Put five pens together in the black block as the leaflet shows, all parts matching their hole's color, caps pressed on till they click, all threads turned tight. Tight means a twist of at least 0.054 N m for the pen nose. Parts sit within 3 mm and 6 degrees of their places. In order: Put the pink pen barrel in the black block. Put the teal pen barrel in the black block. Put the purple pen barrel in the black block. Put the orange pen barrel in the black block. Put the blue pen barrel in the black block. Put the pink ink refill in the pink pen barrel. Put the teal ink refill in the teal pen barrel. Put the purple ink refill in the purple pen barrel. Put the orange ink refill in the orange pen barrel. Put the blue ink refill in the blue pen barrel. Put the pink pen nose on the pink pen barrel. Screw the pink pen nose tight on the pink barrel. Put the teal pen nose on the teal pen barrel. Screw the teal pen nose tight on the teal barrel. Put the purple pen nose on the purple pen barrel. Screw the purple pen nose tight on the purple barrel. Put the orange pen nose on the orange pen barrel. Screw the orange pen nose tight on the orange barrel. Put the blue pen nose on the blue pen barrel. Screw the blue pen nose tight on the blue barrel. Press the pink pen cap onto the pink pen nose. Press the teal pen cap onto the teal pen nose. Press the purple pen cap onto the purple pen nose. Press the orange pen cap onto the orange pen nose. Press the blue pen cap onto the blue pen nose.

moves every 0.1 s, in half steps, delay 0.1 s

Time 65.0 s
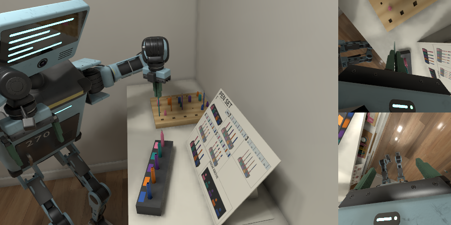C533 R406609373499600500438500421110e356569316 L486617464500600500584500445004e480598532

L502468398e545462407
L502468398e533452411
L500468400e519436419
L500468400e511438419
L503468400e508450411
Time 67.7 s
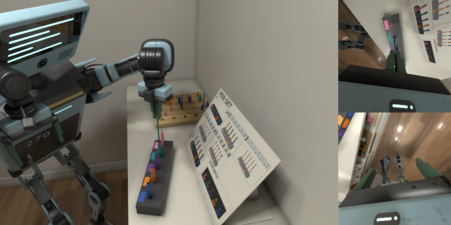C533 R406609373499600500438500421110e356569316 L488613418500600499584499445004e489580493

L500510500
L500510500
L500510500
L500510500
L500506500
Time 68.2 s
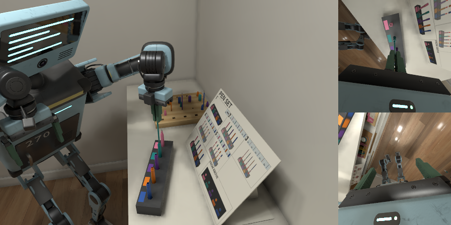C533 R406609373499600500438500421110e356569316 L488616418500600499584499445004e490582493

hold
hold
L500518500
L500538500
L500552500
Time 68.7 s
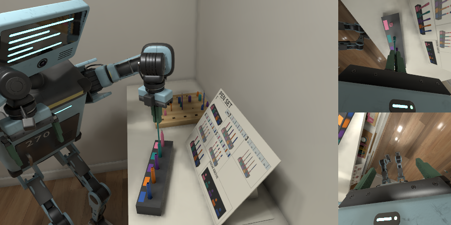C533 R406609373499600500438500421110e356569316 L488619418500600499584499445004e490584494

L500560500e505520507
L499564498e505522507
L500562500e505524507
L500554500e504522502
L500544500
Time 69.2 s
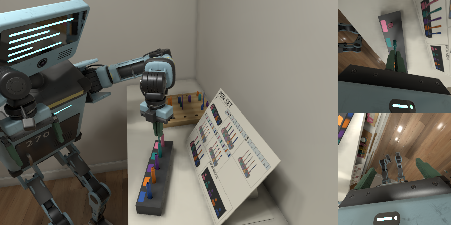C533 R406609373499600500438500421110e356569316 L488636418500600499584499445004e492590495

L500532500
L500516500
L500506500
L500502500
hold
